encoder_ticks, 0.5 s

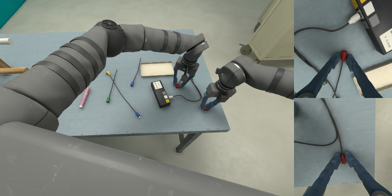R joints 80 45 -101 107 -125 85 23, 471 -184 15, -2 6 -100, 29 -95 -7, 12. L joints 83 1 -106 63 -119 91 -156, 579 -34 15, 1 7 -100, 22 97 7, 21. Camera 86 17 612, 51 13 -85, 25 -97 0
2953,2556,896,3271,626,3021,2306,12,2991,2060,848,2766,697,3079,277,21

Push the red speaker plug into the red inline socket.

2953,2556,896,3270,627,3021,2305,0,2990,2059,847,2764,697,3079,276,0
